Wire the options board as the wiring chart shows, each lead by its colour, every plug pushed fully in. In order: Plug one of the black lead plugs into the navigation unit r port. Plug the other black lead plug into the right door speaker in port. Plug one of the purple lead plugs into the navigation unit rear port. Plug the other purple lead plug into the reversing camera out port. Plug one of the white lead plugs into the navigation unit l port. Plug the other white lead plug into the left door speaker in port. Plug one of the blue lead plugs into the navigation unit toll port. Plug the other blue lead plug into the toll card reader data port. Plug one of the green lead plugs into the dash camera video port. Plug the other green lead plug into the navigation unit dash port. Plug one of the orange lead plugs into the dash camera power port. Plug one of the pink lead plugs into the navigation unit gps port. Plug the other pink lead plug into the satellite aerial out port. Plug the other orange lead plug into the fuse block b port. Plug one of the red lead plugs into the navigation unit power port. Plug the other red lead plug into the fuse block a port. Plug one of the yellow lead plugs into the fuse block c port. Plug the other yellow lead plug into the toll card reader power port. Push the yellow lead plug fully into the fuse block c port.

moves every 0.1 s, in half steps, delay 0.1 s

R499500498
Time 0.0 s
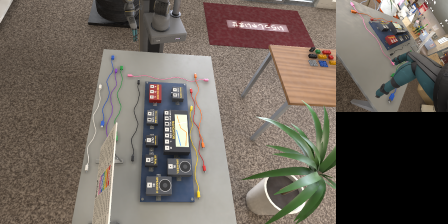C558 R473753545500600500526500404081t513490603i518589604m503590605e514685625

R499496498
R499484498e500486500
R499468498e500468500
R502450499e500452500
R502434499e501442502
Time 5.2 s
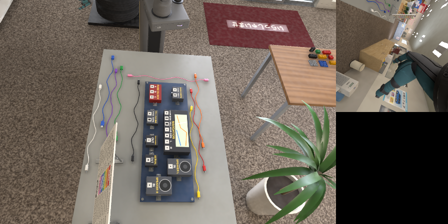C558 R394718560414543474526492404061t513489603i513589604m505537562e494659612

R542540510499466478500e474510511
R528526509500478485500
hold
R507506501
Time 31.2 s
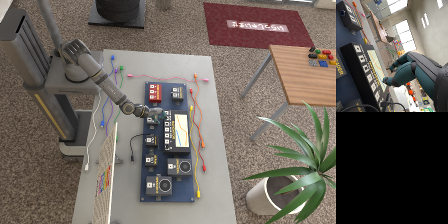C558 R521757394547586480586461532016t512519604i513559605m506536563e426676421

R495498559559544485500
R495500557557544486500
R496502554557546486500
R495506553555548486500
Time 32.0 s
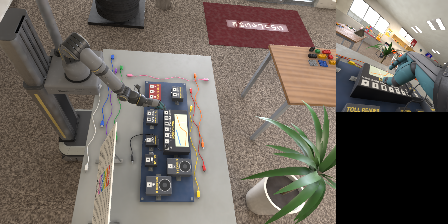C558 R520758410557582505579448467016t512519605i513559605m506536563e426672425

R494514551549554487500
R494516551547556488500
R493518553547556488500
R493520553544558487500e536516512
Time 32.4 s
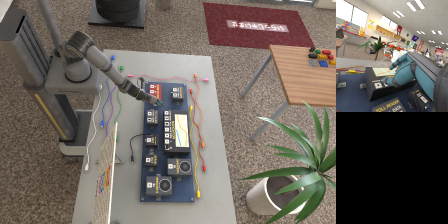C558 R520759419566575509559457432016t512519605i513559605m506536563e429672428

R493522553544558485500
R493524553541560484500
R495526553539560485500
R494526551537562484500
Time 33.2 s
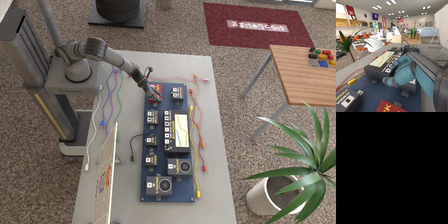C558 R519766434579561493502487401016t512519605i513559605m506536563e443680432

hold
R500504504504506498500
hold
hold
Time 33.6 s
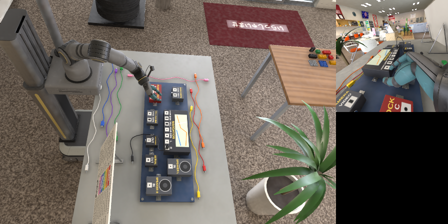C558 R518767436580559489492491401016t512519605i513559605m506536563e446683433

B501500500
B505495500
B514488499
B525478499
R505502496 B535470498
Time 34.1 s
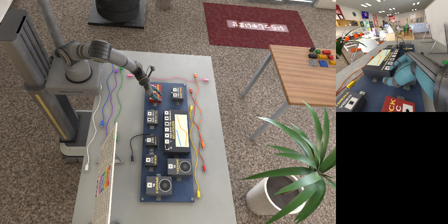C558 R519767435580559489492491401016t512519605i513559605m506536563e449683431

B542463497
B547458497
B550456497
B550456497
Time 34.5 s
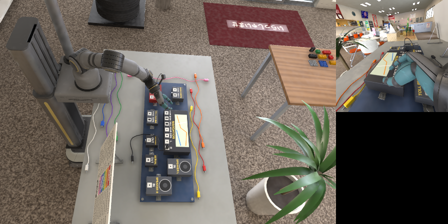C558 R537767420580559488492491401016t512519605i513559605m506536563e465683417

B548458497
B543462497
B536468498
B527476498
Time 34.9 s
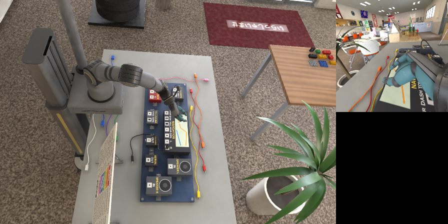C558 R557767402579559488491491401016t512519605i513559605m506536563e484683400

B517485499
hold
hold
hold
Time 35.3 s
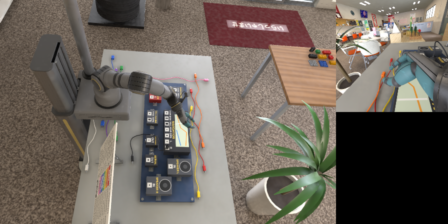C558 R565767395579559487491491401016t512519605i513559605m506536563e492683393

hold
hold
R499480478503512492500
R496458456506524484500
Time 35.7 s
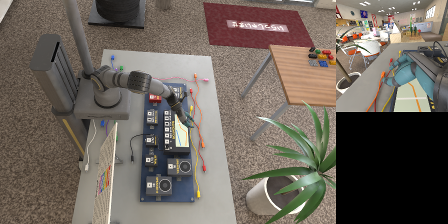C558 R564767395580559487491491401016t512519605i513559605m506536563e492683394

R484438430512540477500
R470430417515552474500
R450434413516560473500
R431442414519564474500
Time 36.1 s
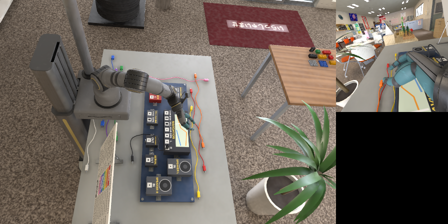C558 R563760387582553477475497403016t512519605i513559605m506536563e488680393

R410458420519564479500e448468486
R392474430521564484500
R377494441519564489500
R369510451520562496500
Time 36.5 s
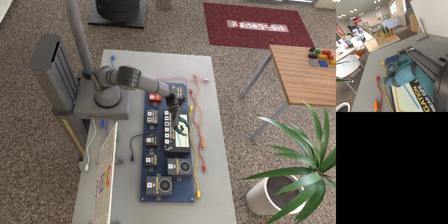C558 R551752374577546456446511417016t512519605i513559605m506536563e481674391

R366524463518558501500e460484489
R363534473516554506500e466490487
R363542482516550511500e473498484
R364548488514548516500e479502481
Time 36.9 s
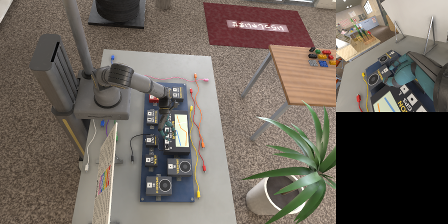C558 R533754368564549441426519435016t512519605i513559605m506536563e474671390

R366554494514548518500e486510478
R368558497514546522500e492518473
R369560501513544525500e499526468
R371564505512542527500e504534463
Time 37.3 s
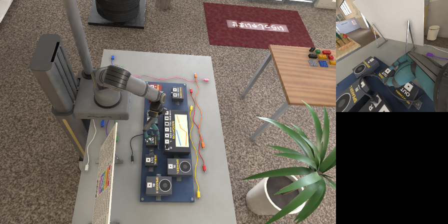C558 R510762365542559431410517460016t512519605i513559605m506536563e471672387

R379568508510540528500e510546458
R390572509510536528500e515556456
R419574510508528523500e524562456
R449570507e529562463
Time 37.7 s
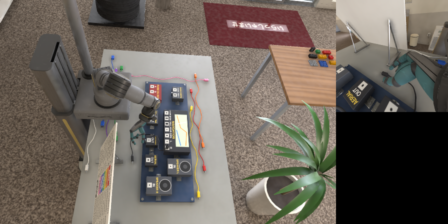C558 R491772366519567428402506480016t512519605i513559605m506536563e472677381

R474552505
hold
R496514500501502502500
hold
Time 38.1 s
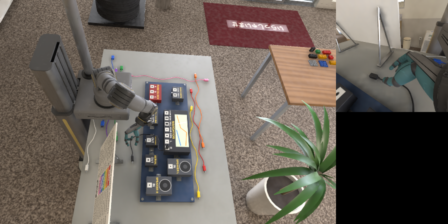C558 R484781367509569428401500487016t512519605i513559605m506536563e476685377

hold
hold
hold
R505510476497498499500
R508524453495498498500
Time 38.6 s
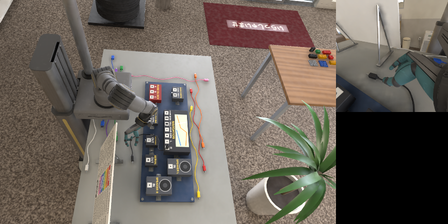C558 R483782367509569429401500488016t512519605i513559605m506536563e476686376

R509538432490498498500
R511544425490498498500
R507546438e506542480
R505542452e503538481
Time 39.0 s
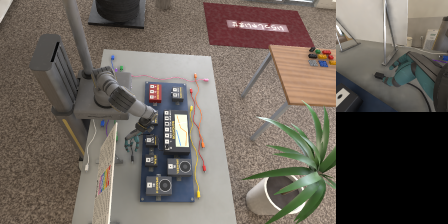C558 R484786359510567426401500487016t512519605i513559605m506536563e477689375

R503530472
R502518486
hold
Rt500503500i500497500
